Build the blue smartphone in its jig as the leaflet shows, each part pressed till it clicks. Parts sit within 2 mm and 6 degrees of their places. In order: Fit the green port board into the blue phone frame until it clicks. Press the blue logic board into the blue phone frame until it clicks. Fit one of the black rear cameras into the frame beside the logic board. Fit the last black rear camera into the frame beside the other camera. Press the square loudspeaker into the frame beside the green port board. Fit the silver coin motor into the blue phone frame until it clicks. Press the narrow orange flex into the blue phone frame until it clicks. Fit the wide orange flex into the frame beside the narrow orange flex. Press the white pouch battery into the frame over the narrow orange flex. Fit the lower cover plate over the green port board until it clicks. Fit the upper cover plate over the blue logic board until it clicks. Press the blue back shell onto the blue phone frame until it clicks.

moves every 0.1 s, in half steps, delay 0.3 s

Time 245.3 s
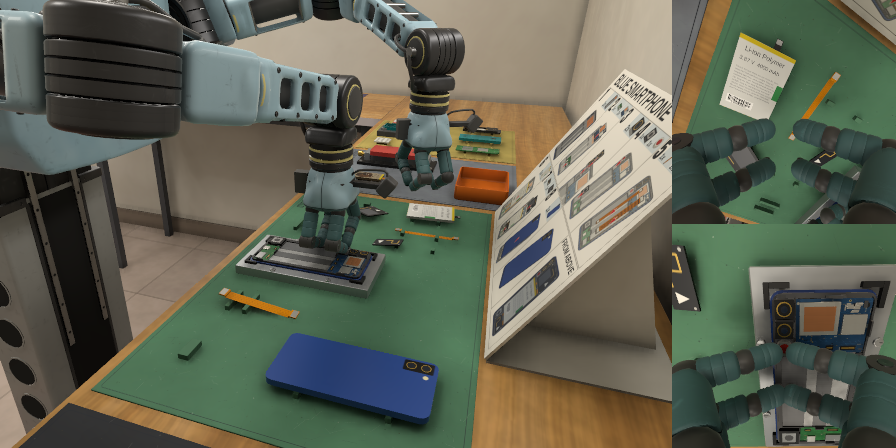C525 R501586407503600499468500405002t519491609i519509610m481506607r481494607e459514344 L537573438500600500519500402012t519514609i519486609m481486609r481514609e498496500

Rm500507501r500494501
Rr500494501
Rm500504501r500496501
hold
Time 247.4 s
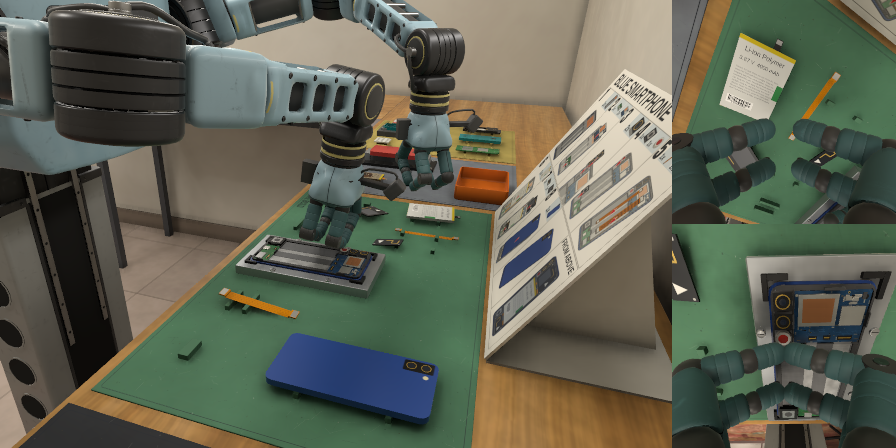C525 R499583407489599504467500406000t519494610i519507609m481507609r481493610e459516345 L537573438500600500519500402012t519514609i519486609m481486609r481514609e498496500

R497514500
R497516500t500503499i500496498m500496498r500504497
R496518498t500504498i500494497m500493496r500507495
R496520498t500505498i500492496m500492495r500508494 L499500498
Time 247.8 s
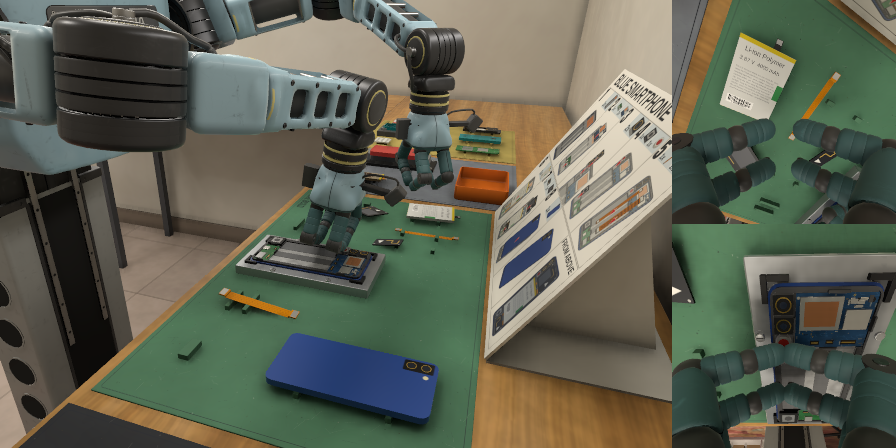C525 R499585407487599505467500405000t519494608i519506608m481506609r481494609e459517346 L537573438500600500519500402012t519514609i519486609m481486609r481514609e498496500

hold
hold
R498516497i500493497
hold
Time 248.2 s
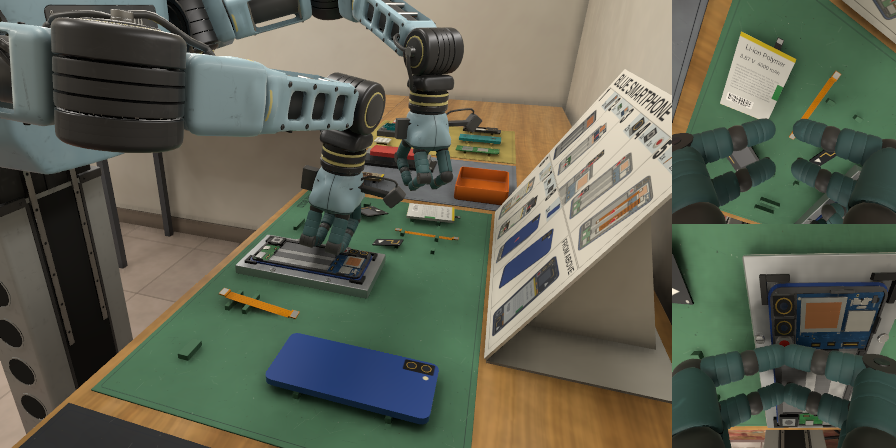C525 R499586407488599505467500405000t519495607i519506607m481506608r481494609e459517346 L537573438500600500519499402012t519514609i519486609m481486609r481514609e498496500

R498508497
R498498497
R498484497
R496472498
R497464500
R496464501i500492495m500493495
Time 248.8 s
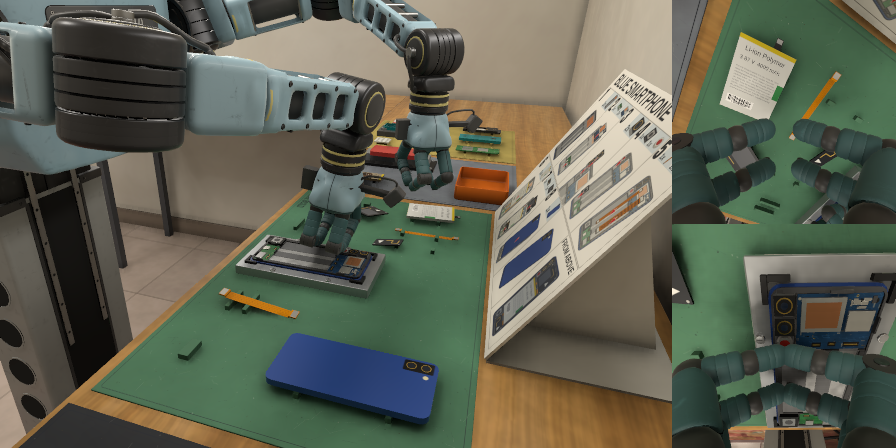C525 R499585407488599504468500405000t519495607i519506607m481505608r481494609e459517346 L537573438500600500519500402012t519514609i519486609m481486609r481514609e498496500

R497476500
hold
hold
hold
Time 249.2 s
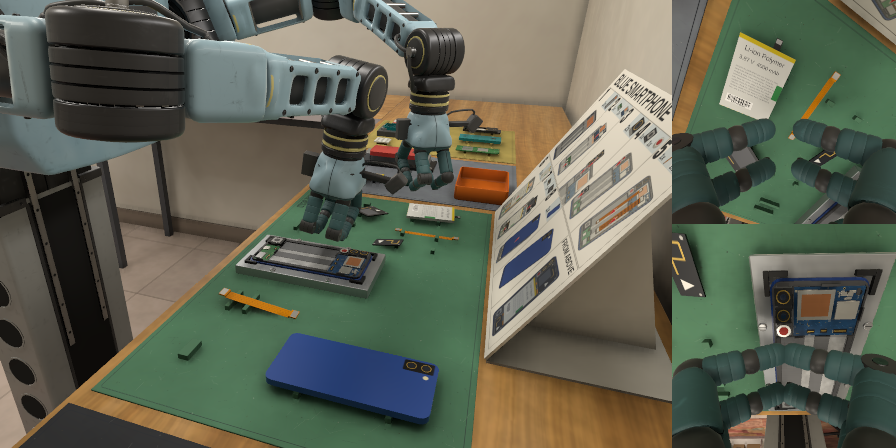C525 R499580407487599505467500405000t519495608i519506608m481505608r481494609e459515345 L537573438500600500519500402012t519514609i519486609m481486609r481514609e498496500

Rt500503497i500494496m500495496r500506495
Rt500500499i500499499m500499499r500502498 L498500497500502500500
Rm500500499r500501499 L503502490500510500500e505498484
L508508481500522500500
Ri500499499 L517518470502536499500
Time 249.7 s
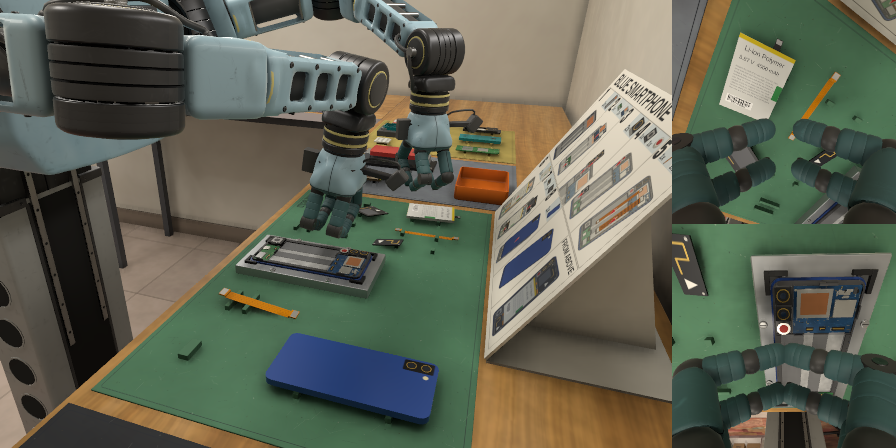C525 R499579407487599505467500405000t519495609i519506609m481505608r481494609e459514345 L537573438500600500519500402012t519514609i519486609m481486609r481514609e498496500

Rt500500499 L522528459502546499500
L523538458500550500500
L520544463500550500500
L514540475499544498500
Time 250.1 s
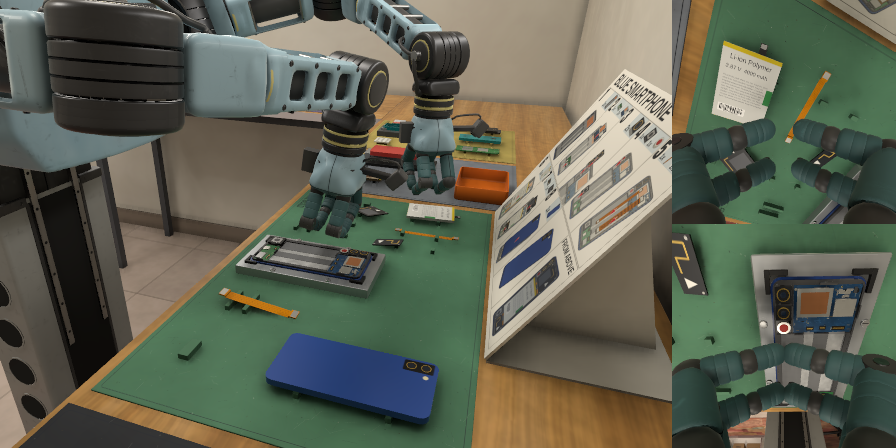C525 R499579407487599505467500405000t519494609i519507609m481507609r481494609e459514345 L539574436500600500511500401012t519514609i519486609m481486609r481514609e500496497

Rt500501500 L506530485499536498500
L501516494499522498500
hold
hold
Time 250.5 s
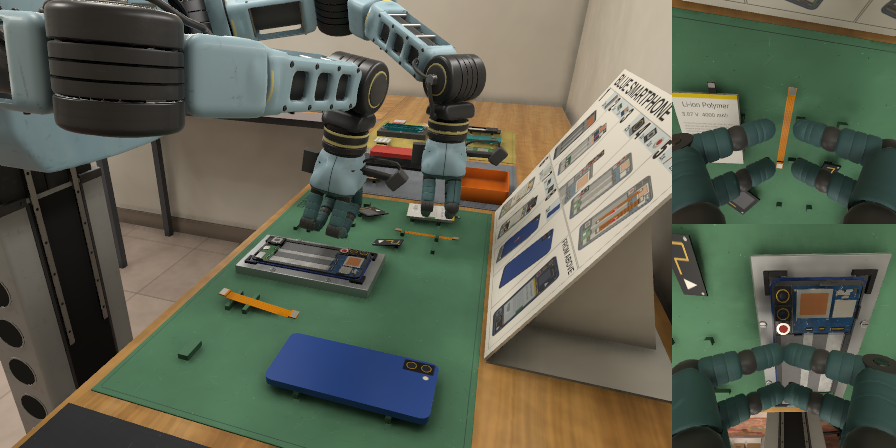C525 R499579407487599505467500405000t519493608i519507608m481507609r481494609e459514345 L543582428499600500477500403012t519514609i519486609m481486609r481514609e502502488

hold
L498512501
Ri500498499 L498524501
Rt500502499 L498530501
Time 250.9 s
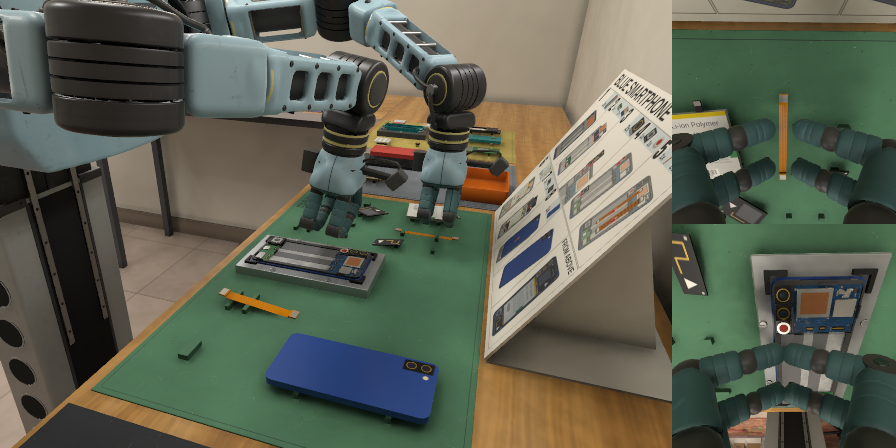C525 R499579407487599505467500405000t519493609i519507608m481507609r481494609e459514345 L544584428500600500468500405012t519514609i519486609m481486609r481514609e502504487

L497526500
L497518500
L497514500
L497512500
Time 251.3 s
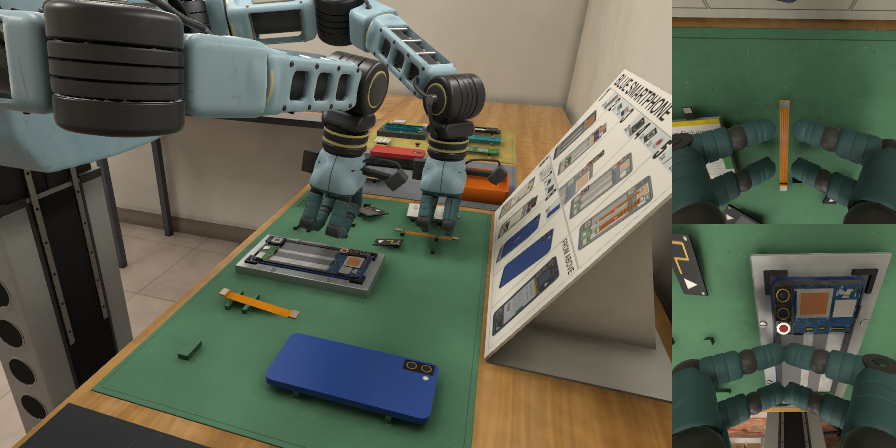C525 R499579407487599505467500405000t519494609i519507609m481507609r481494609e459514345 L544588428500600500468500405012t519514609i519486609m481486609r481514609e503506487

L497508500
L497506500
Rt500501500
Ri500499499
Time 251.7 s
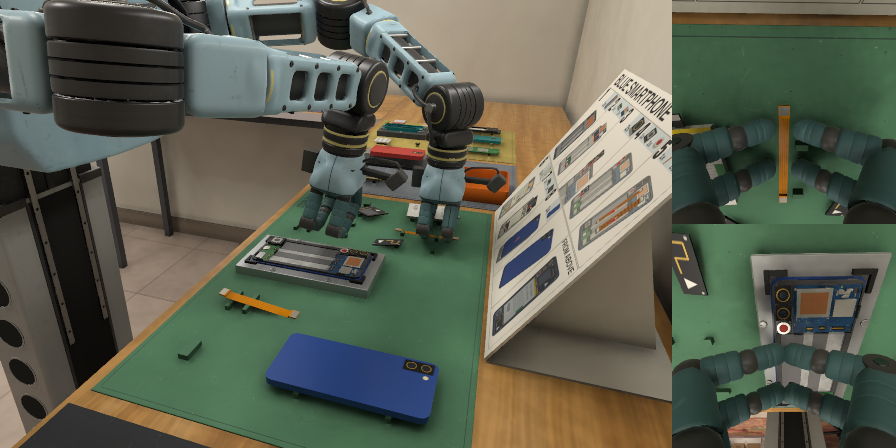C525 R499579407487599505467500405000t519494608i519507609m481507609r481494609e459514345 L544591428500600500468500405012t519514609i519486609m481486609r481514609e503507486

Rt500501499
Lr500501501
R497498500 Lt500496501i500504501m500505501r500496501
R492488493t500498500i500501499m500501499r500499499
R485478484499500498500t500494500i500505500m500506500r500494499 Lt500495500i500505500r500495500
R470466467498500497500t500491501i500508501m500508501r500491500 Lt500495500i500505500m500505500r500495500
R453462450498500494500i500507501m500507501 Lt500495500i500505500m500505500r500495500
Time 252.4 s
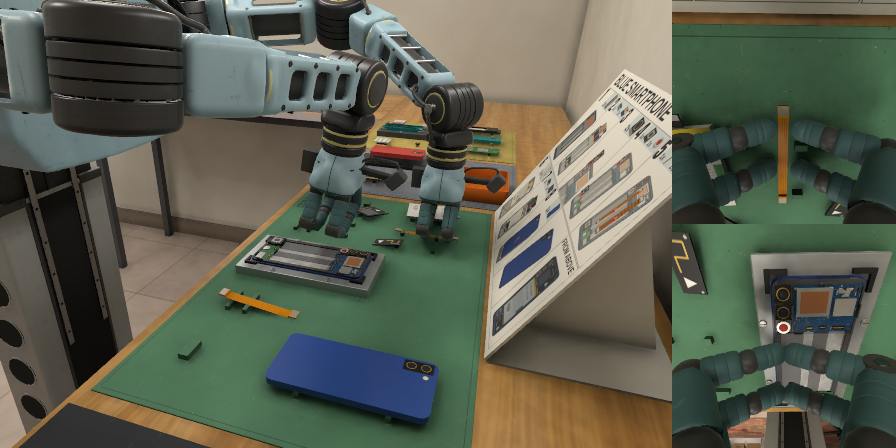C525 R499579407487599505467500405000t519494608i519507609m481507609r481494609e459514345 L544591427500600500468500405008t519512609i519488609m481488609r481512609e503507486

R434462429497500492500 Li500504501r500496501
R421466414498498494500t500499500 L497504502502502499500t500500499i500501499m500501499r500499499
R414472405496498495500r500500501 Lt500498498i500503497m500503497r500497497
R411480402496498495500i500499500m500499500r500501500 Lt500498497i500504496m500504496r500496496
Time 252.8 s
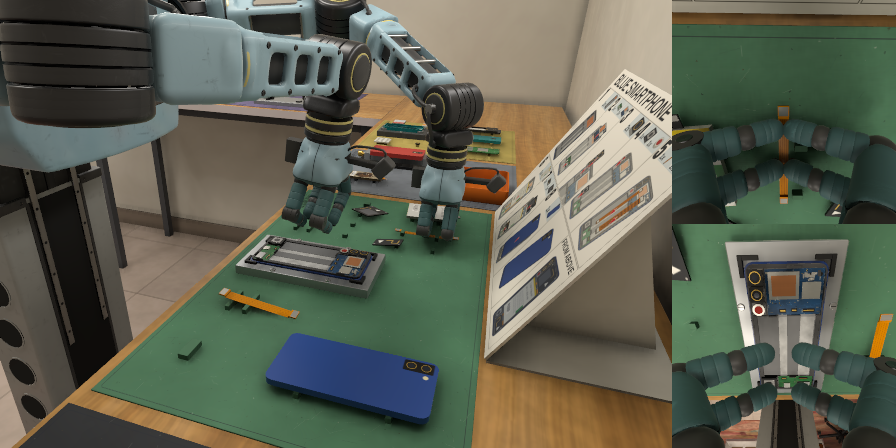C525 R493573401490599504467500405013t519485609i519514609m481514609r481486609e456511338 L544591427500600500468500405000t519507609i519492609m481492609r481507609e503507486

R408490401496500495500t500501500 L497504502500500500500m500504497
R410500403496500495500
R420510413496500495500
R433516428496498495500
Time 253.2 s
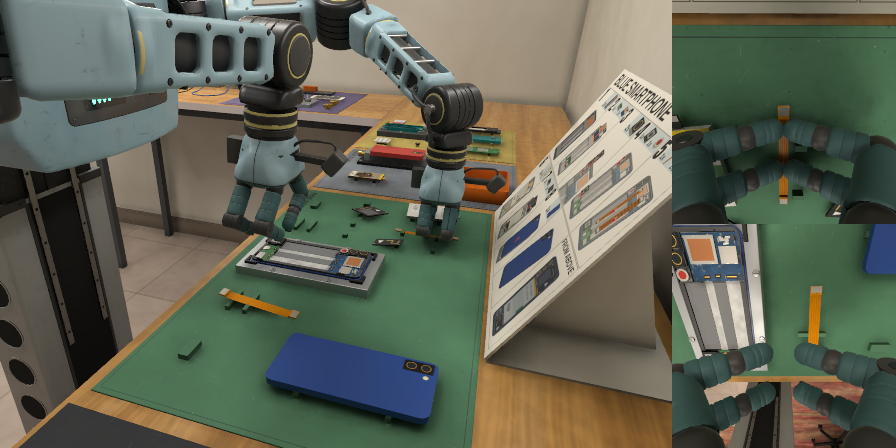C525 R479569384495600502468501405014t519485609i519515609m481515609r481485609e442508321 L544591427500600500467500406000t519507608i519492608m481492608r481507608e503507486

R452520449498498497500
R468518467
R484512485497500500500 L498502501
L498500501
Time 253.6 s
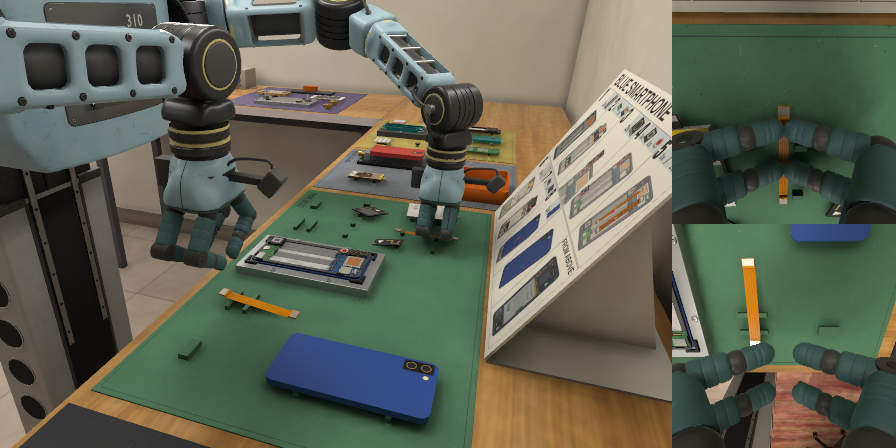C525 R465571368499600501469501405012t519486609i519514609m481514609r481486609e421509308 L544591427500600500467500405000t519507608i519492608m481492608r481507608e503507486

R497502500
R498500501500500500500 L498496501
L498492501
L498486501
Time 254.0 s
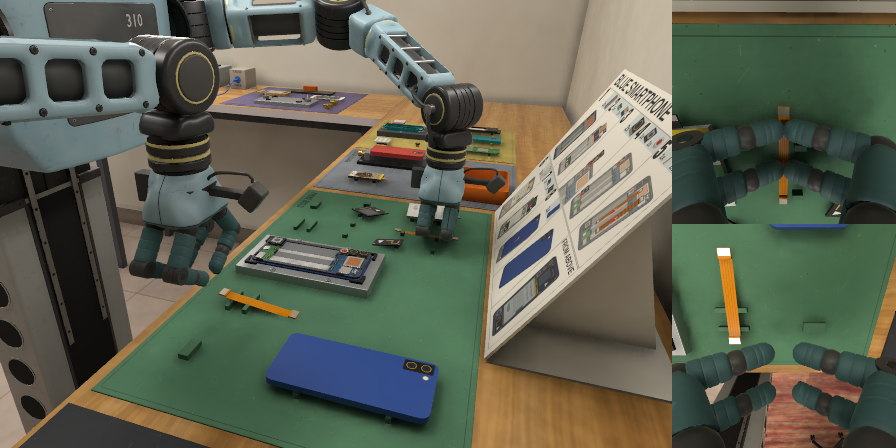C525 R463573365500600500469500405012t519486609i519514609m481514609r481486609e415510306 L544591427500600500467500405000t519507608i519492608m481492608r481507608e503508486

L497480502
L496476501
L484470495
L466462485
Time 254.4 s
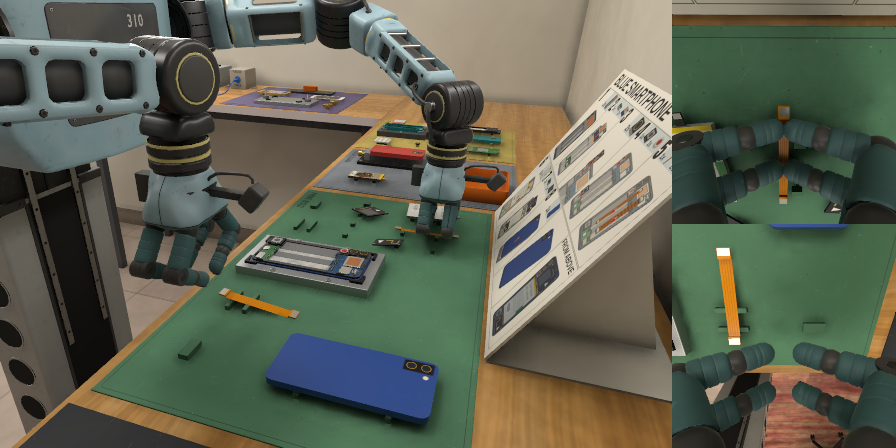C525 R463573365500600500469500405012t519486609i519514609m481514609r481486609e415510306 L544590427500600500467500405000t519507608i519492608m481492608r481507608e503507486

L440456470
L416456458e493458490
L395462446e492460483
L383470440e492464473
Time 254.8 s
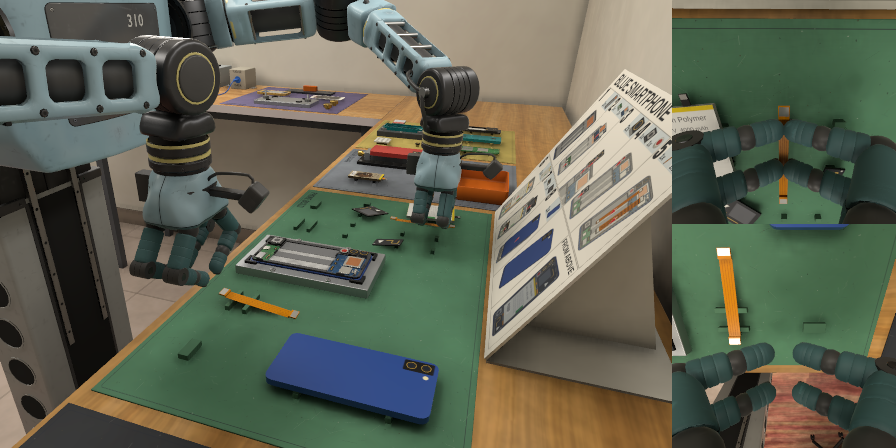C525 R463573365500600500469500405012t519486609i519514609m481514609r481486609e415510306 L540584426501600500467500405000t519507608i519492608m481492608r481507608e502504487

L375482436
L373492438
L380502440
L392510446
